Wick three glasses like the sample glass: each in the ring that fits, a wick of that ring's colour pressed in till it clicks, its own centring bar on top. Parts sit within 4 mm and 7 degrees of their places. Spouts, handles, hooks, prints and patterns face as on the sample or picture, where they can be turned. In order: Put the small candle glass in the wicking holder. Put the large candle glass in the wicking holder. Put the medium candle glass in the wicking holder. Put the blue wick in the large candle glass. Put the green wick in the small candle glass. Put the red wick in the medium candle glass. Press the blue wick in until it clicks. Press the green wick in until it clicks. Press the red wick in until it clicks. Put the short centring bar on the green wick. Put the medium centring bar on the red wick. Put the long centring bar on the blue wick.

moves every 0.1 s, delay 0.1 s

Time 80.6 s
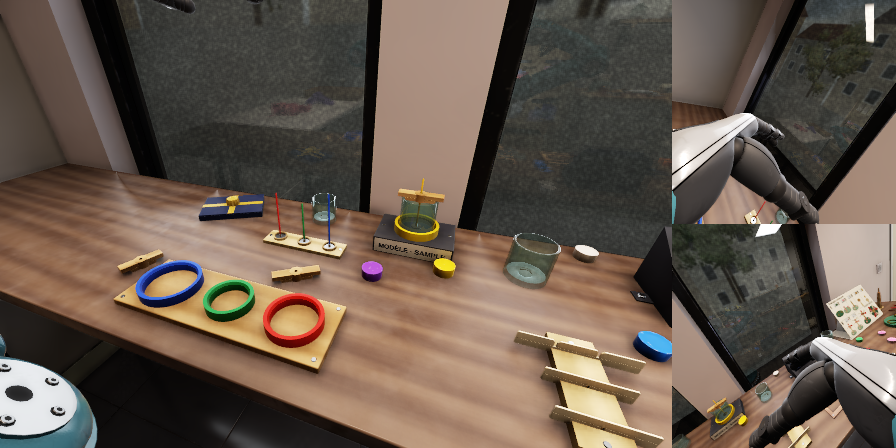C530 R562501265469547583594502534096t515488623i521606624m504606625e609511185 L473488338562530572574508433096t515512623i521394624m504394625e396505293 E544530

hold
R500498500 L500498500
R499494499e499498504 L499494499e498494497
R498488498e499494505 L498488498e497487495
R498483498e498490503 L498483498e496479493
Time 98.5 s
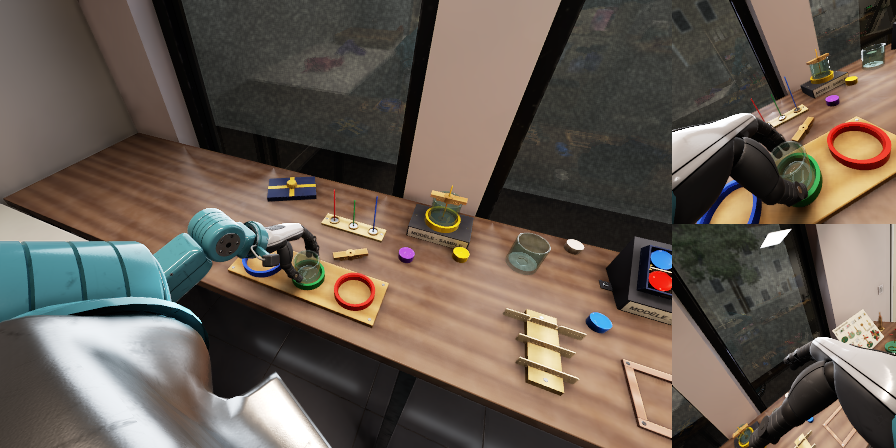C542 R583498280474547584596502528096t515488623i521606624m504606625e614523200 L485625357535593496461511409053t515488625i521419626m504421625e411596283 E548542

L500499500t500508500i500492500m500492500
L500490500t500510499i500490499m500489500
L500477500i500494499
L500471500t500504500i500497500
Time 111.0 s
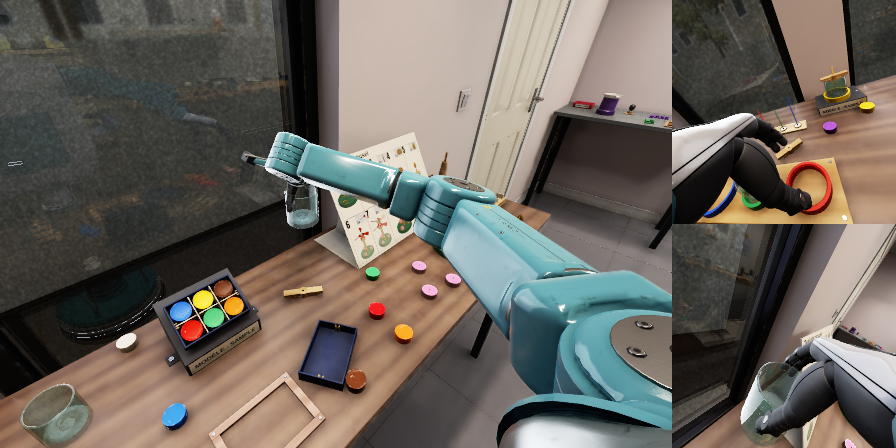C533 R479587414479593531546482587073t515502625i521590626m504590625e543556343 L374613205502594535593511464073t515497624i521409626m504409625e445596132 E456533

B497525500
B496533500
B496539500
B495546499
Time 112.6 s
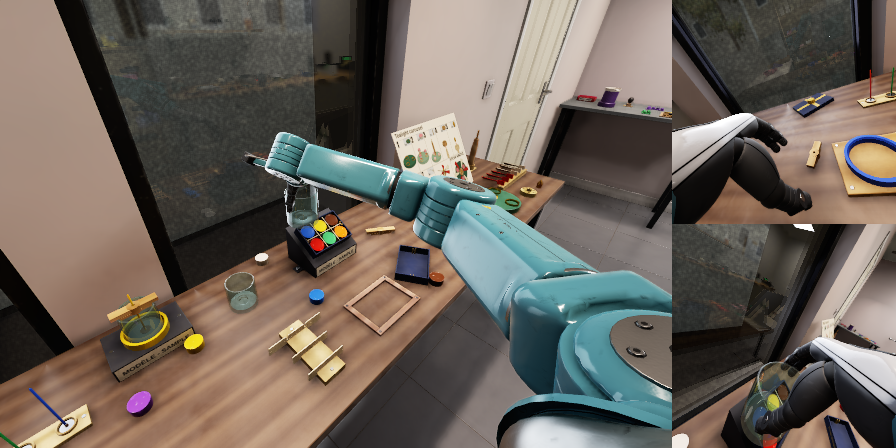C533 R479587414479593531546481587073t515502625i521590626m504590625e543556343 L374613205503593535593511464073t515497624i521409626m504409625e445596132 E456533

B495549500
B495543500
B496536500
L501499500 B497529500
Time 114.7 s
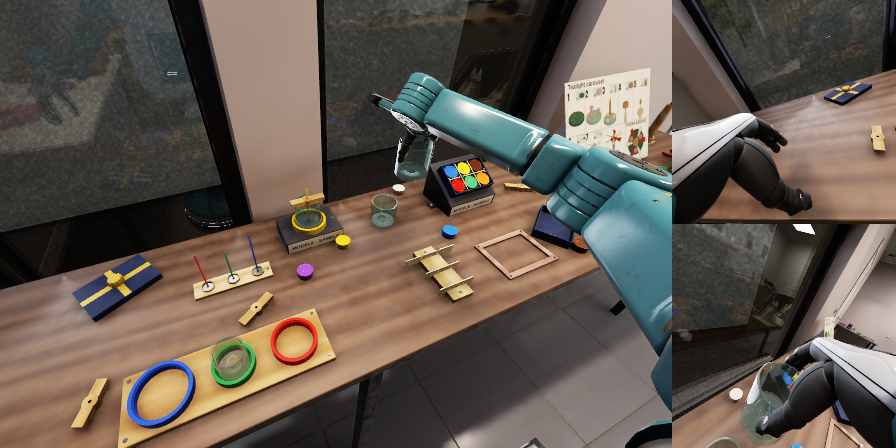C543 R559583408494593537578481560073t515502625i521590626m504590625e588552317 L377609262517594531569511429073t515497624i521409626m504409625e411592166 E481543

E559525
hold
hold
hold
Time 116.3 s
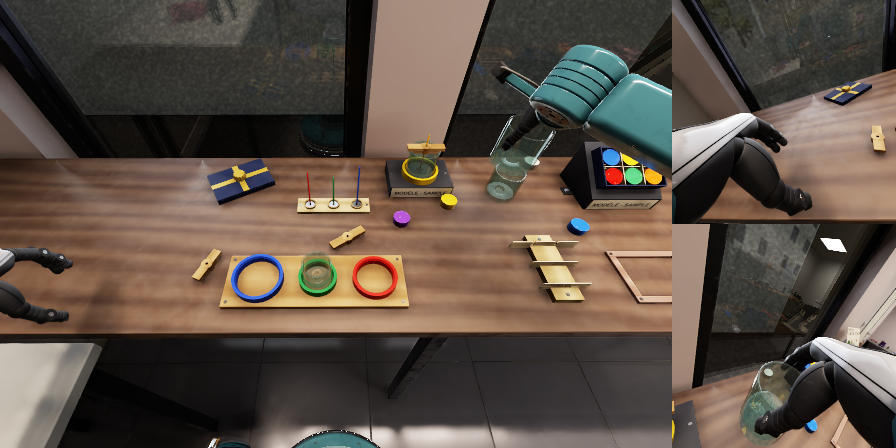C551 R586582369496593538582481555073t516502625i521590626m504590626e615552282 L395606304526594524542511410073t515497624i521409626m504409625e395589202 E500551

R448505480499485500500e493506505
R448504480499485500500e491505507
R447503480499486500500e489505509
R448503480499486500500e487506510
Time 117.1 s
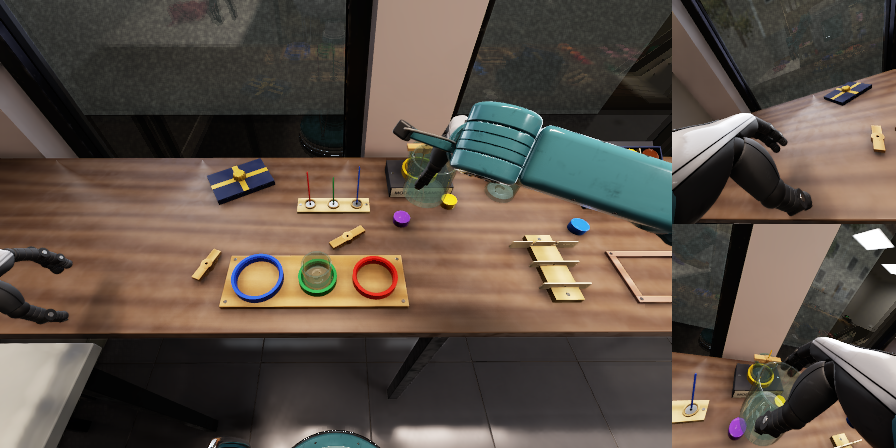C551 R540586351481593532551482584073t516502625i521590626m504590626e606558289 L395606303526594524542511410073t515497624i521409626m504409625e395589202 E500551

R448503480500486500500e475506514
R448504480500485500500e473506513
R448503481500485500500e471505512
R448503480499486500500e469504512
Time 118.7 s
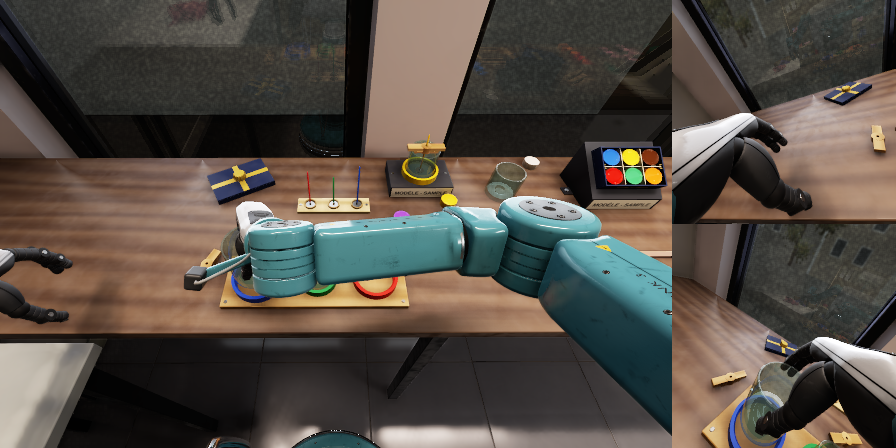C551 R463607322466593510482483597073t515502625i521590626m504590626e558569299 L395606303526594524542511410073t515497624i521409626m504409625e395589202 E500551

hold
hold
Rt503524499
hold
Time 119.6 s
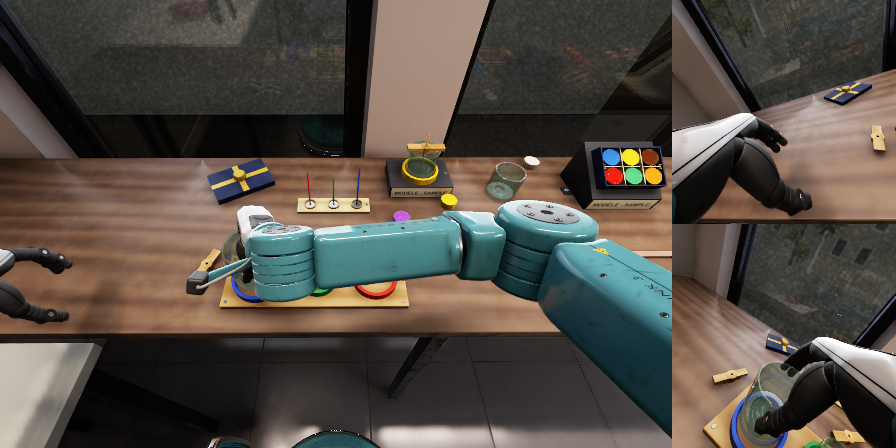C551 R463608322466593510482483597073t516502625i521590626m504590626e558570298 L395606303526593524542511410073t515497624i521409626m504409625e395589202 E500551

hold
hold
R500505499500500499500
R501511498501500499500t501524499
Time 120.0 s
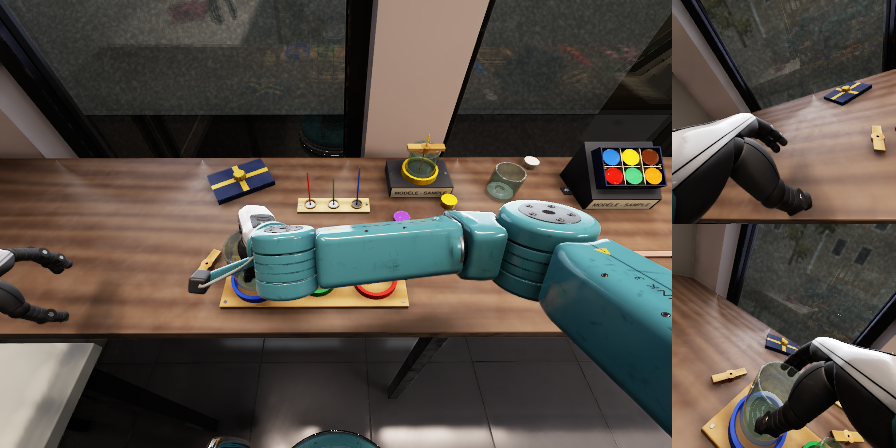C551 R464608322466593511482483597073t516502625i521590626m504590626e558570298 L395606304526593524542511410073t515497624i521409626m504409625e395589202 E500551

R501514499501500499500
R500513500
R501509500
hold
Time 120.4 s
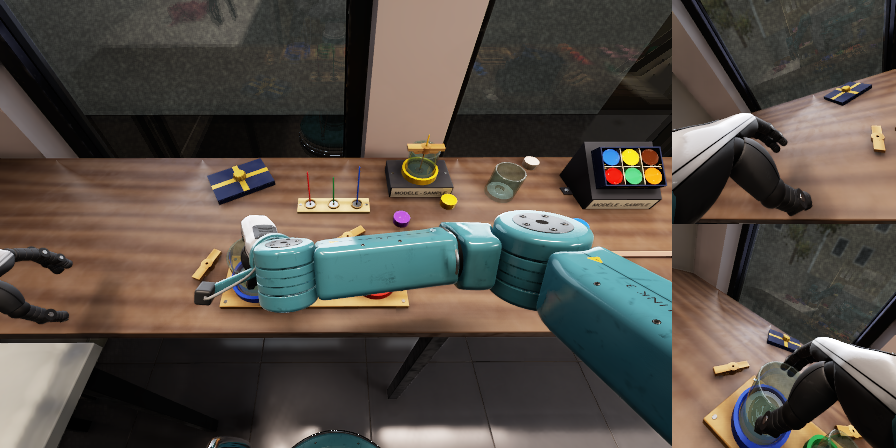C551 R464614322467594511482482597073t516502625i521590626m504590626e558573297 L395606304526593524542511410073t515497624i521409626m504409625e395589202 E500551

hold
hold
R500500500t500512501i500493501m500497500
R500500500500499500500t500499500i500499500m500499500
Ri500501500m500501500
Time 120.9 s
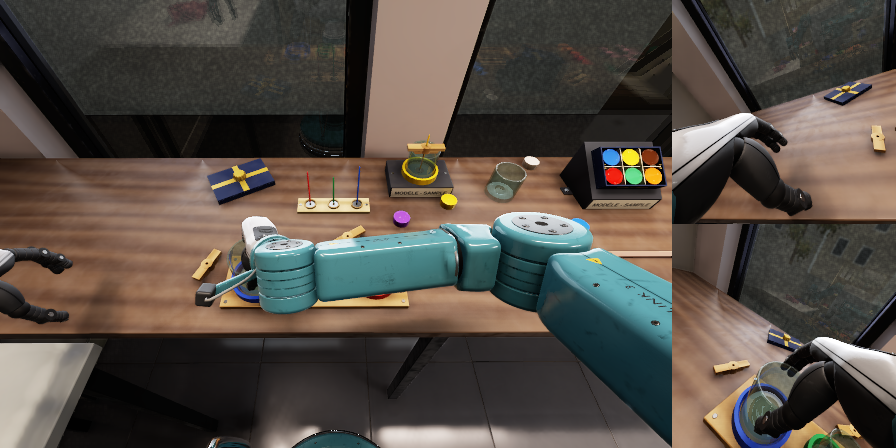C551 R464614322467594511482482597074t516501625i521591626m504590626e558574297 L395606304526593524542511410073t515497624i521409626m504409625e395589202 E500551

Rt500499500i500502500m500502500
Rt500499500i500502500m500503500
Rt500498500i500503500m500503500
Rt499492499i500509500m500510500
Rm500510500
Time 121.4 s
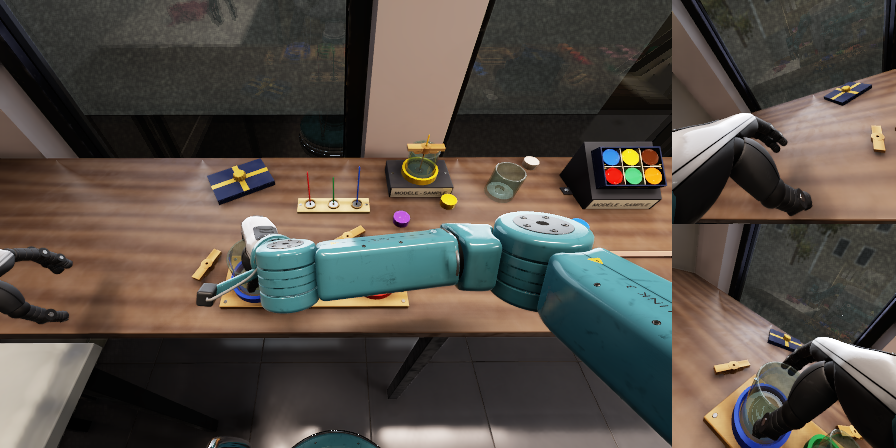C551 R464614322467594511481482597082t516497625i521594626m504594626e558573297 L395606304526593524542511410073t515497624i521409626m504409625e395589202 E500551

R506493503500503500500t499495499m500507499
R514484506500508500500t500501500i500499500m500500499e506492504
R527482512500510500500t500506501i500497500m500496500e516491505
R540487517500510500500i500497500m500495500e529494503
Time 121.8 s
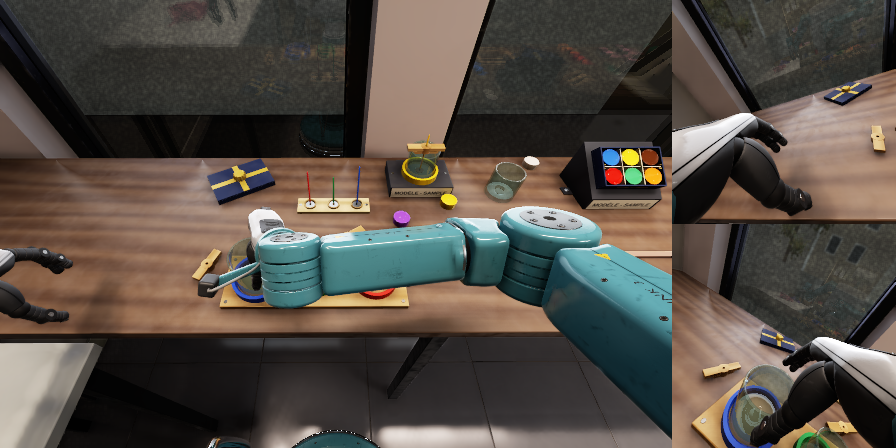C551 R468610324468594513488482598093t516492624i521600626m504601625e560572297 L395606304526593524542511410073t515497624i521409626m504409625e395589202 E500551

R549494521500510500500t499503501i500501500m500499500e537496500
R550497522500511500500t500509501i500496501m500498500e538496497
R550498522500511500500t500501500i500497500e537496495
R550499522500511500500t500505501i500496501m500497500e537496493
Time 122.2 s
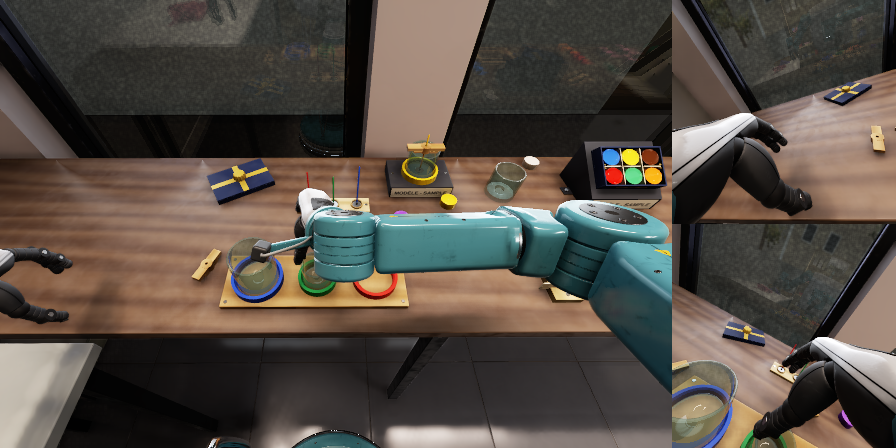C551 R489607333470594518504482598082t515500625i521597626m504598625e574570298 L395606304526593524542511410073t515497624i521409626m504409625e395589202 E500551

R551499523501511500500t500513501i500492501m500493500e535495492
R550499522501511500500t500497499i500501499m500500499e533494490
R550498522500511500500t500501500i500500499m500499500e531493489
R550498522500511500500t500490498i500505498m500504500e530493488
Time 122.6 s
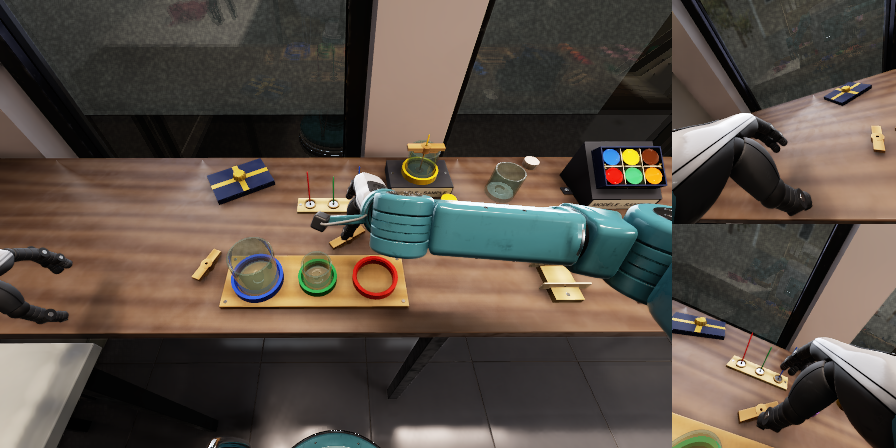C551 R508606341473593523518481597070t515507626i521591627m504593625e589568294 L395606303526593524542511410073t515497624i521409626m504409625e395589202 E500551

R550499522500511500500e528493488
R550499523500512500500m500502500e525492488
R550499523500512500500i500501500e523492488
R550498522501511500500e521492488
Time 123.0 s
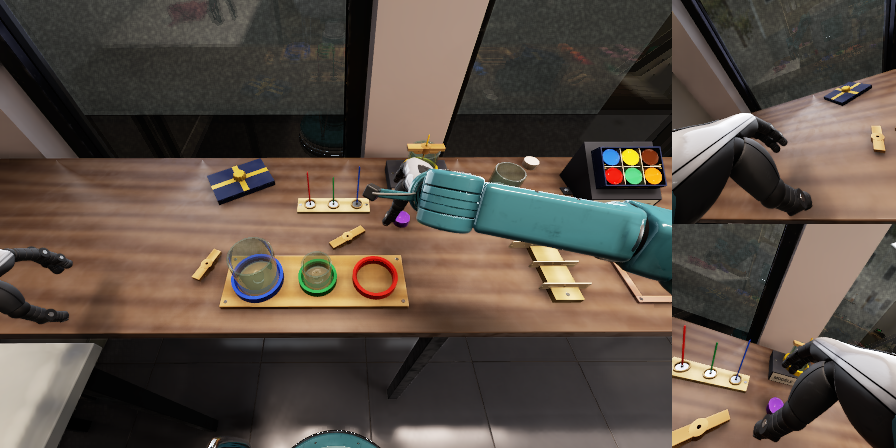C551 R532606353477593528536482592084t515497624i521596625m504597625e601565289 L395606304526593524542511410073t515497624i521409626m504409625e395589202 E500551

R550499522501511500500e519492489
R550498522500511500500
R550499522500511500500
R550499522500511500500
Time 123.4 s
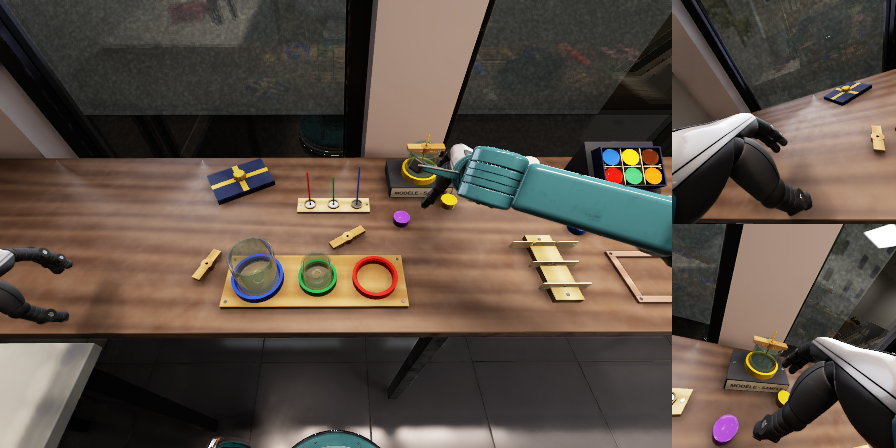C551 R554605362482593531550482585085t515497624i521597625m504597625e610561284 L395606303526593524542511410073t515497624i521409626m504409625e395589202 E500551

R551499522500511500500
R550498523501511500500e507493496
R550498523501511500500e505492498
R550499522500511500500e503494500
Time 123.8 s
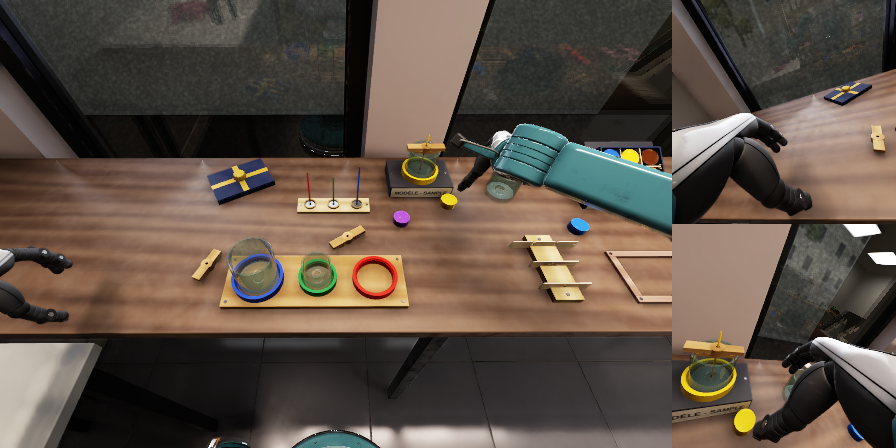C551 R576605372487593534563481575085t515497624i521597625m504597625e614559281 L395606304526593524542511410073t515497624i521409626m504409625e395589202 E500551

R550500522500511500500e500497501
R548501522501510500500e498498503
R538505517501508500500
R525509511500506500500
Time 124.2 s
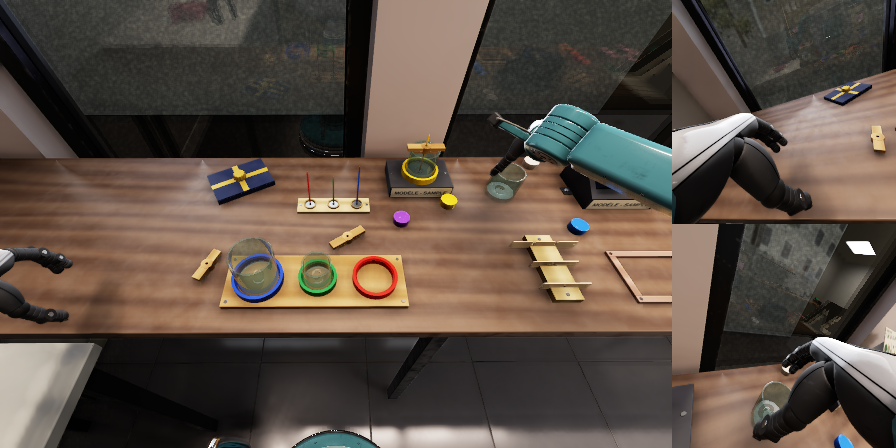C551 R597605382491593536574482565085t515497624i521597625m504597625e614557282 L395606303526593524542511410073t515497624i521409626m504409625e395589202 E500551

R512508506500504500500
R504504502
hold
hold
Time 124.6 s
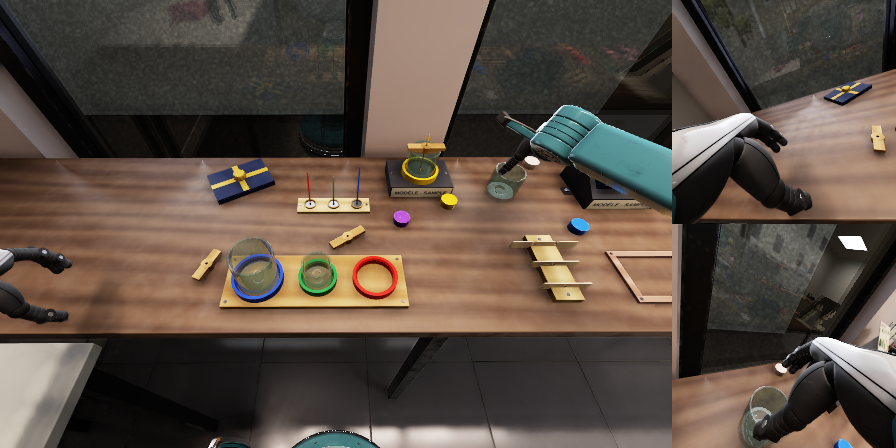C551 R602607384493593536577482561085t515497624i521597625m504597625e612558283 L395606303526593524542511410073t515497624i521409626m504409625e395589202 E500551

hold
R500508500
R499516500501500499500t500504500i500497500m500497500
R499522500t500506500i500495500m500495500
R499523500i500495500m500495500
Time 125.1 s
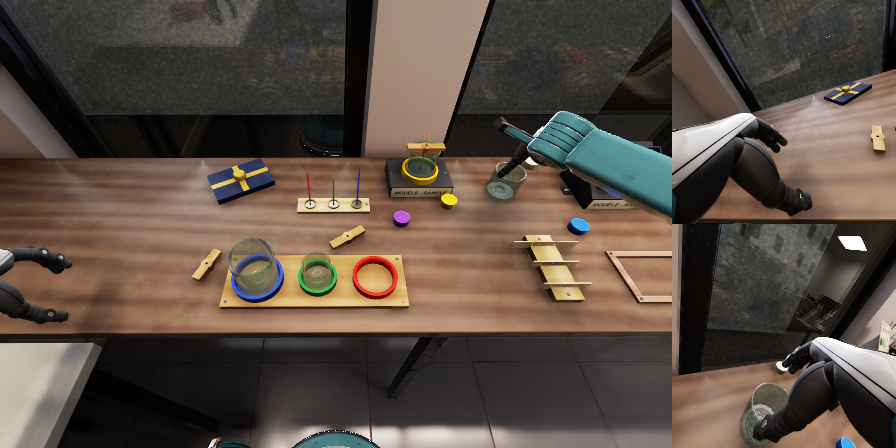C551 R602611384494593537577481561083t515498624i521596625m504596625e612559283 L395606303526593524542511410073t515497624i521409626m504409625e395589202 E500551

R500521500t500505500i500495500m500495500
R500517500t500505500i500494500m500495500
R500510500t500503500i500498500m500499500
Rt500511500i500493500m500497500
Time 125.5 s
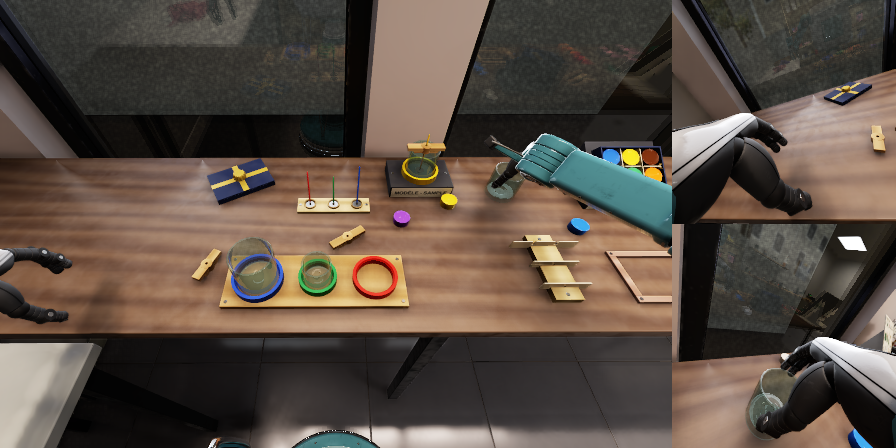C551 R601620384494593537577481561070t516504624i521589625m504590625e609563283 L395606303526593524542511410073t515497624i521409626m504409625e395589202 E500551

Rt500519499i500489500m500495499
Rt500517499
Rt501523497i499484499m500493499
Rt501524497i499483499
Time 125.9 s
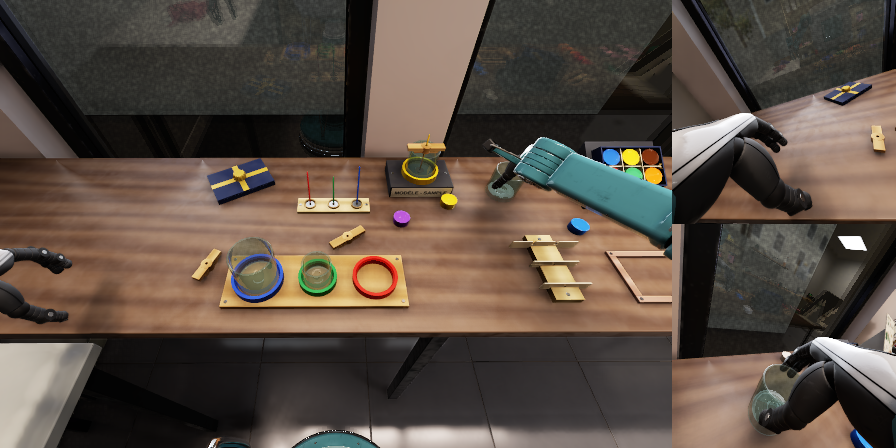C551 R601620384494593537577481561063t515509624i521587625m504588625e609564283 L395606303526593524542511410073t515497624i521409626m504409625e395589202 E500551

Rt502527496i499480498m500489499
Ri499479498
hold
hold
R500488500
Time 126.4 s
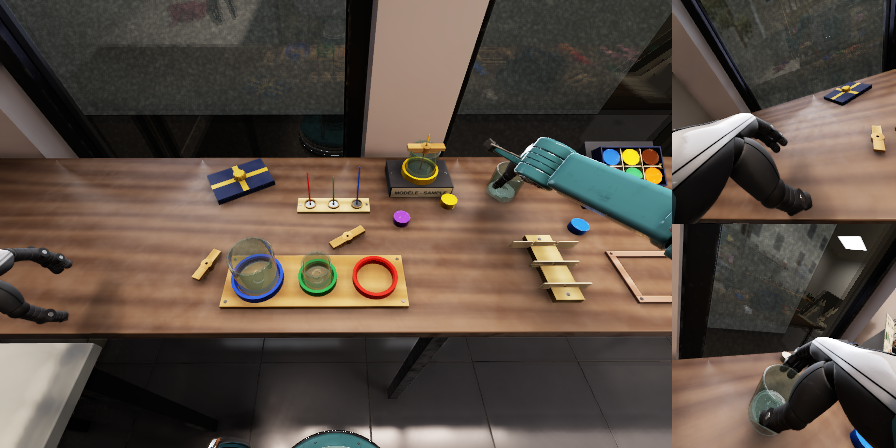C551 R601620384494593537577481561061t515510624i521586625m504586625e609564283 L395606303526593524542511410073t515497624i521409626m504409625e395589202 E500551

R500475500e507486499
R500468500500500500500
R499471499
R500483500
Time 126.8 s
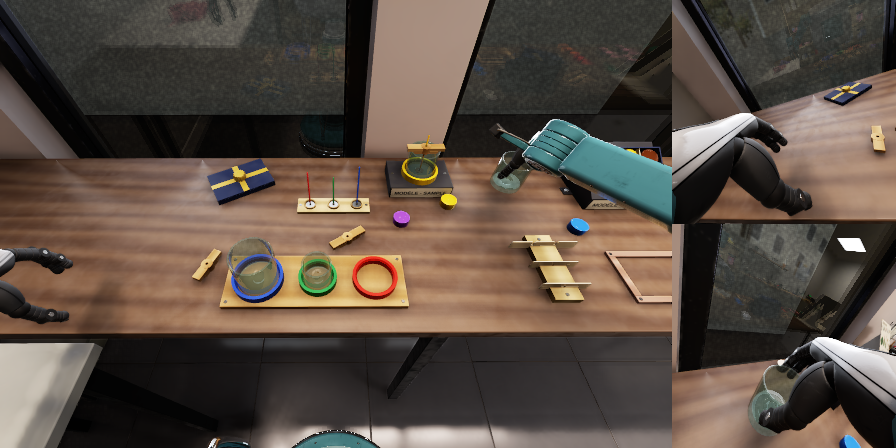C551 R601611384494593537577481561061t515509625i521585625m504586625e611560283 L395606304526594524542511410073t515497624i521409626m504409625e395589202 E500551

hold
R500499500
hold
R498499498500499500500
R489499492500496500500
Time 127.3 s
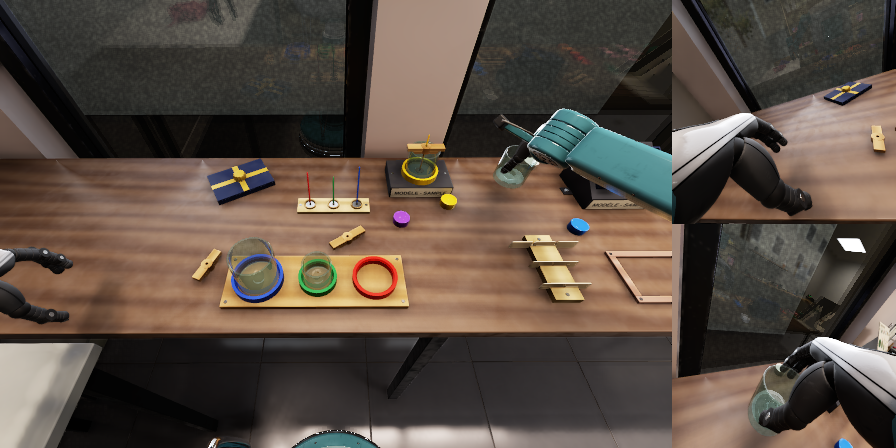C551 R601608384494593537577481561061t515509625i521585625m504586625e612558283 L395606304526593524542511410073t515497624i521409626m504409625e395589202 E500551

R478499483500491500500
R467499475500487500500
R461499470499485500500
R458499468499484500500e513497486
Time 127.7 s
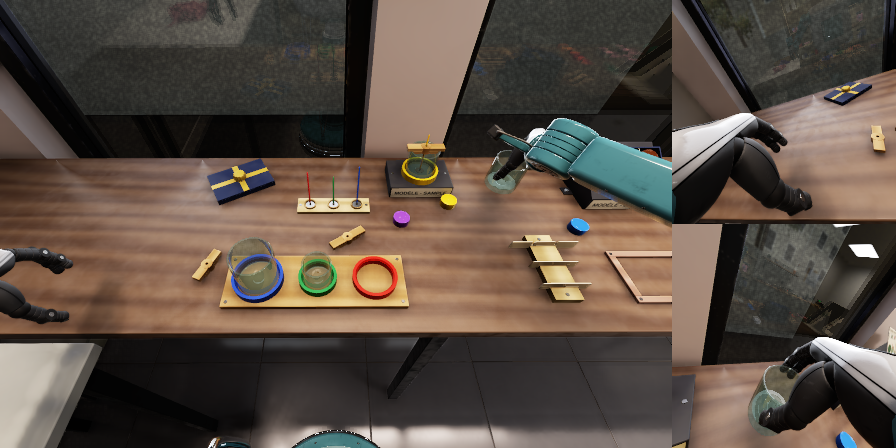C551 R593608377489593536569481570061t515509625i521585625m504586625e616559279 L395606304526593524542511410073t515497624i521409626m504409625e395589202 E500551

R457500467499483500500e511497488
R457499467500483500500e508498490
R457499468499484500500e506500492
R457499468499484500500e503501495
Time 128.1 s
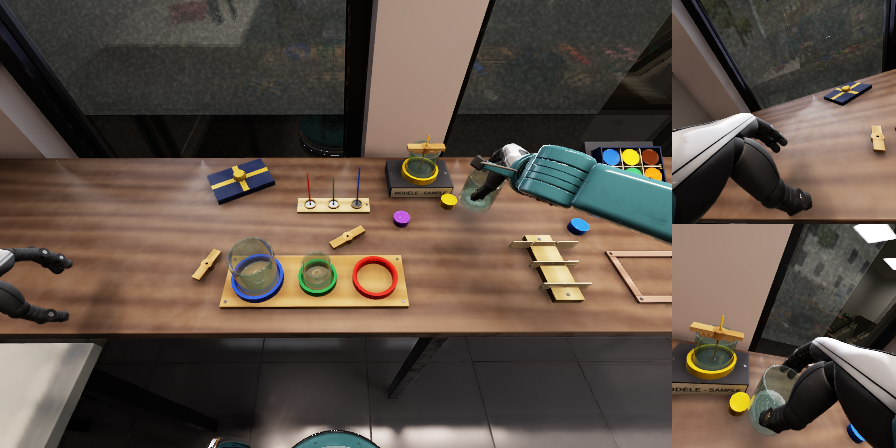C551 R574608363482593532550481584061t515509625i521585625m504586625e621558273 L395606304526593524542511410073t515497624i521409626m504409625e395589202 E500551

R457500468499483500500e502501497
R458500468499483501500e501501498
R458499468499483501500e499503500
R457499468500483500500e496504503
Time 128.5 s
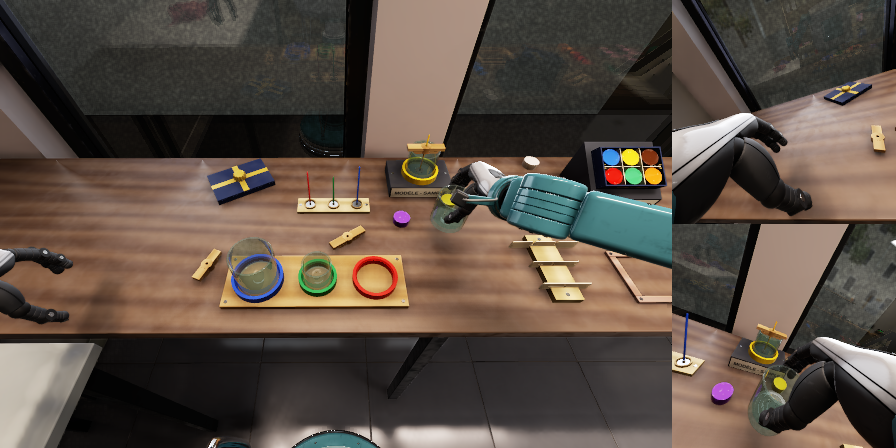C551 R556608349475593526528482594061t515509625i521585625m504586625e622559272 L395606304526594524542511410073t515497624i521409626m504409625e395589202 E500551

R457499468500484500500e494505506
R457499469499484500500e492506508
R457500469499484500500e489507510
R459502469499485500500e487508511
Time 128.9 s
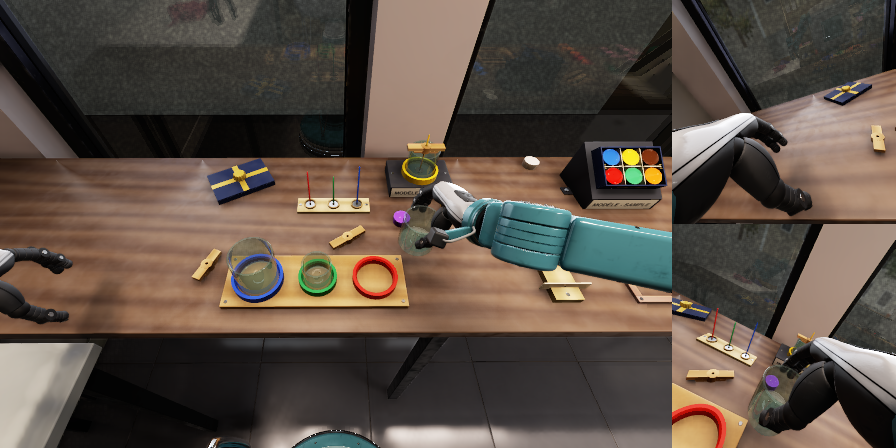C551 R537607335469593519505482598061t515509625i521585625m504586625e619561274 L395606303526593524542511410073t515497624i521409626m504409625e395589202 E500551

R462504472500486500500e486510511
R473507480500489500500e490509507
R485508489499493501500
R494505495
